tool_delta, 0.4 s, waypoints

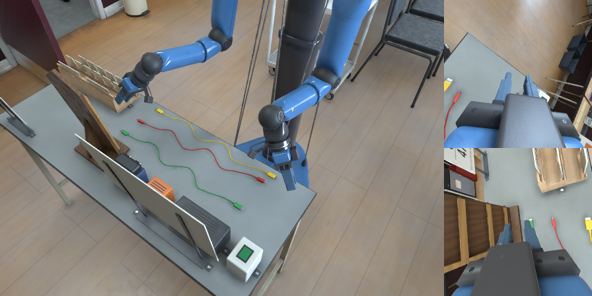R -393 851 956, -65 76 5, 52 39 76, 28. L 208 860 568, 31 80 -51, -19 -47 -86, 29. Base. Camera 1035, -1 77 64, 100 1 0

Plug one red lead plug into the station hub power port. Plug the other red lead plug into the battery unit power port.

R483555505475512476500 L427430458521509546500 B500500500
